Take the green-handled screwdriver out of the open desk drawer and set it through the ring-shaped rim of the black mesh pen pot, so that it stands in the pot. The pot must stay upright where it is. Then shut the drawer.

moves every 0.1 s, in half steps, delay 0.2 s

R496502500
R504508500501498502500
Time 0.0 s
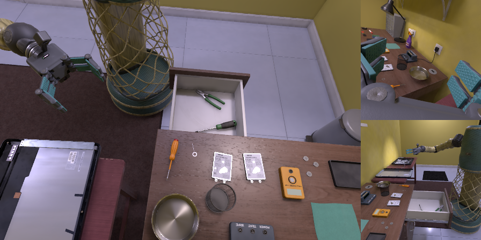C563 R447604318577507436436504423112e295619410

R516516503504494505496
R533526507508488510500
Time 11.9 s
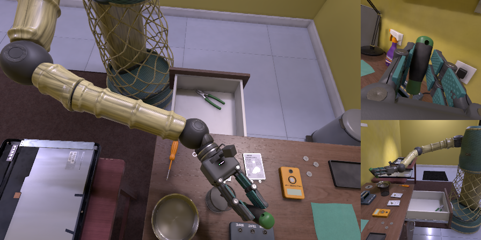C563 R550634257557497418418500443032e402612339

R489554510
R490544508e509522507
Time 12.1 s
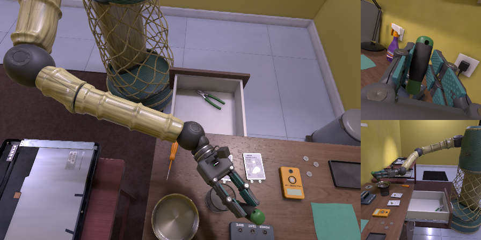C563 R549641259557497418418500443032e401615340

R493536505
R494522502
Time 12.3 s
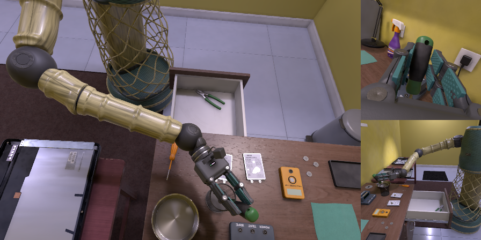C563 R548646260557497418418500443032e401617341

R498508501
hold
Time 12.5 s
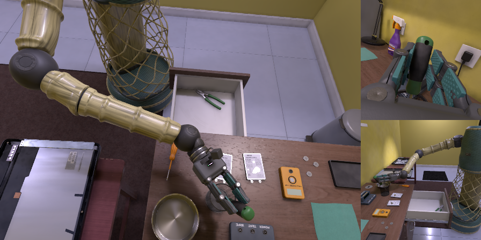C563 R547649261557497418418500443032e401619342

hold
R499502498500498500540
R497502499500498500540
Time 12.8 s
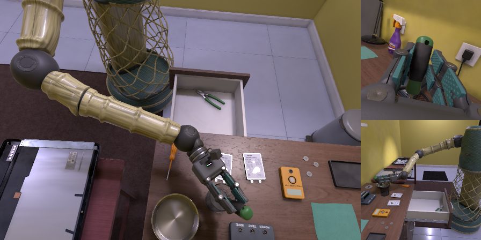C563 R547649261557497418418500443032e401619342

R497502499500500500540
R499502498500500500540
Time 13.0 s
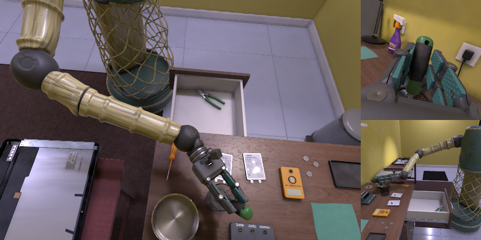C563 R547649261557497418418500443032e401619342

R499502498500500500540
R497502499500500500540
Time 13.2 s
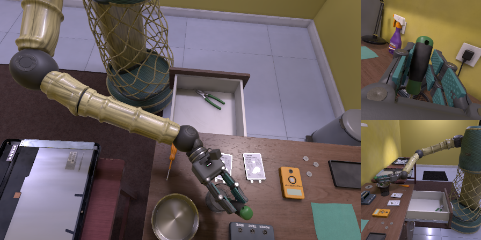C563 R547649261557497418418500443032e401619342

R497502499500500500540
R499504498499500498523
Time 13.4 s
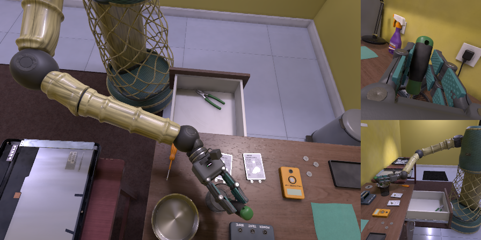C563 R547649261557497418418500443044e401619342

hold
hold
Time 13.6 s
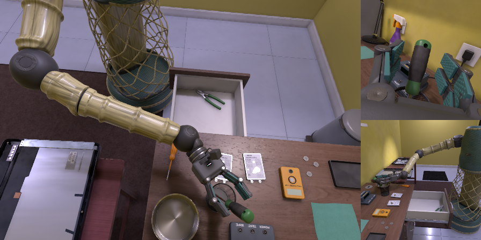C563 R547649261557497418418500443078e401619342

R495500504
R484498521
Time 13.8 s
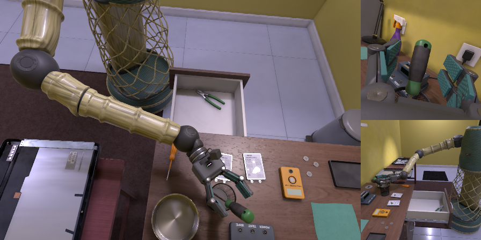C563 R547649261557497418418500443078e401619342

R469496542
R455494564501500502500
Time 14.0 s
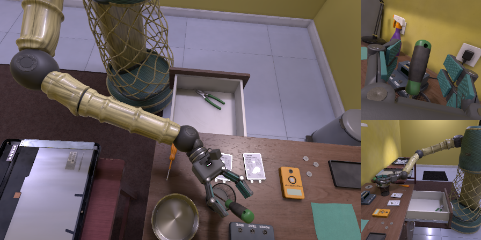C563 R547649262557497418418500443078e399619342

R452494582503500501495
R460502594505500502500
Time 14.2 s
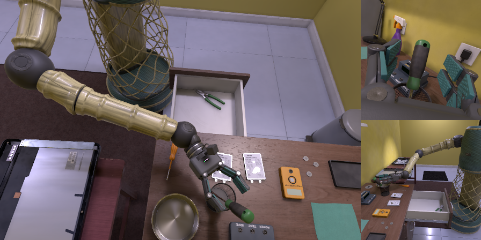C563 R543648267557497418418500443078e392617342

R470508603506502504494e472502504
R478512606507502506500e485510506
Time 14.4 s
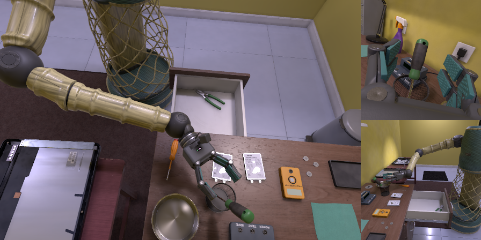C563 R537647277557498418418500443073e386616342

R480516608508500505494e493506503
R484514606510500505500e503504501
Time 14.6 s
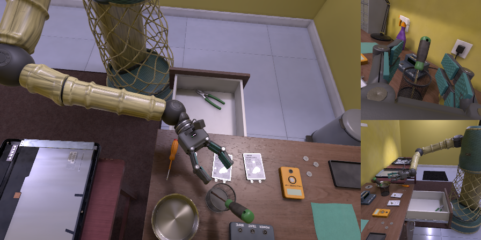C563 R535648288557502418418500443068e382617343

R487516607510502505495e511512502
R488518607509502507500
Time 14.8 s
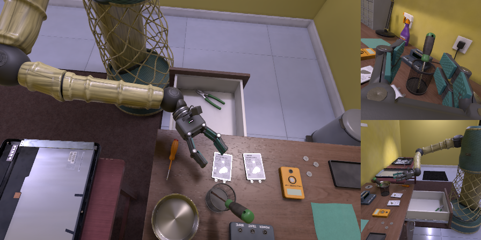C563 R533649300556506418417500444062e380617343

R489520609509502507495
R488518607511502507500
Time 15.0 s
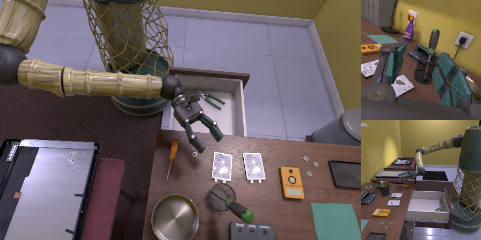C563 R531651312556510418417500444056e379618344

R488518607511500507494
R489520609510500505500e540532504
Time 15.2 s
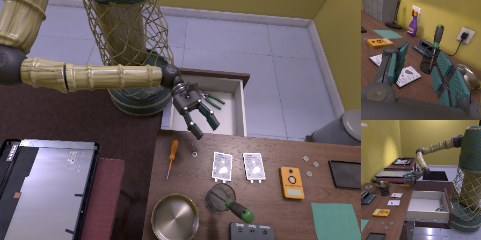C563 R530652324555515418417500445051e380619344

R489520609510502505495e550540507
R489518609511502507500e558540506
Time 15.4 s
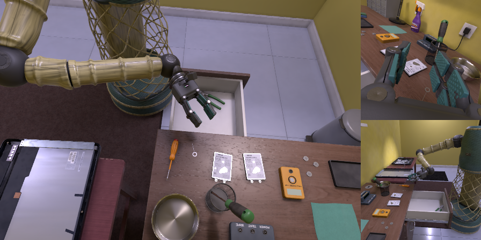C563 R529654335554519418417500444045e381622345

R489518609511502507494e565540508
R489520609509502507500e570546510
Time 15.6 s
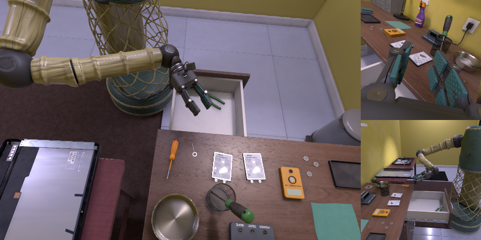C563 R527656347553523419416500445039e384625346

R489518609509502507495e575550513
R489520609511502507500e581554517
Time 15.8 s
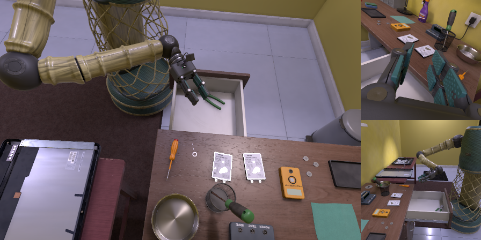C563 R526657359552528420416500445033e388629347

R489518609511502507494e587556521
R489520609511502507500e591560528
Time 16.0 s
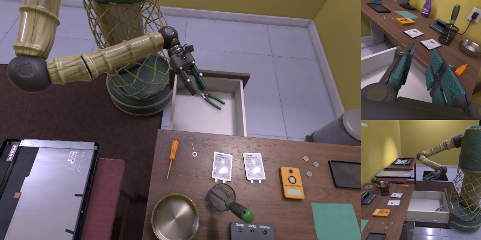C563 R525659371551532420416500446028e393633348

R489520609511502507495e595564533
R489522609511502507500
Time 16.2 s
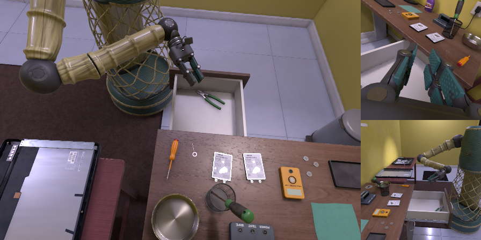C563 R524661382550537421416500446021e399639351

R490524604511502507495
R493526584508502505500
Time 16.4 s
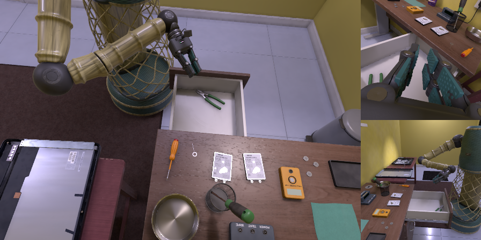C563 R522662394549541423415500447016e405645354

R495524566508500504500
R494522553508500504500e557552545
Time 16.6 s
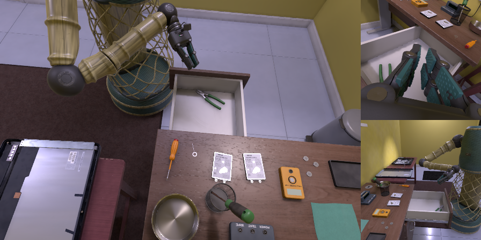C563 R521665405547545424415500447011e411650358

R492526554506500504497e535584570
R492536558506502504500e516612601
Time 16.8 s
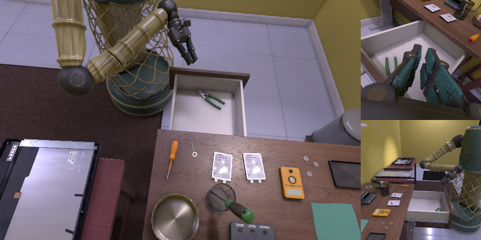C563 R521667411547547425415500447011e414654361

R492544565508502505500e510614614
R491556567510500505495e514594606
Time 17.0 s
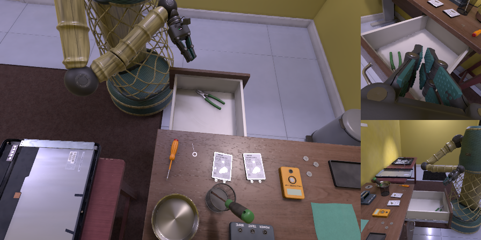C563 R520669417546550426415500447005e413665370

R491572567510500505500e519570585
R492590558508502505500e519552568
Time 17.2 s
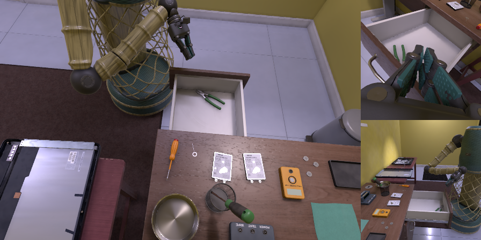C563 R520674425544554428415500448002e411675381

R494602543508502505500e508540555
R496606525510500505500e498530541
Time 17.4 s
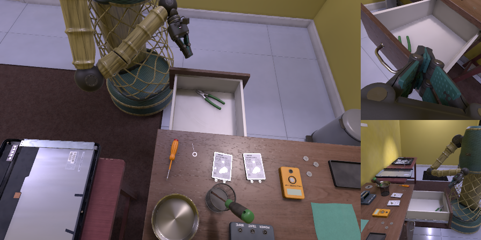C563 R519682432543557430415500448000e410680387

R497604510508500505500e492522531
R497592499506500504500e496516525
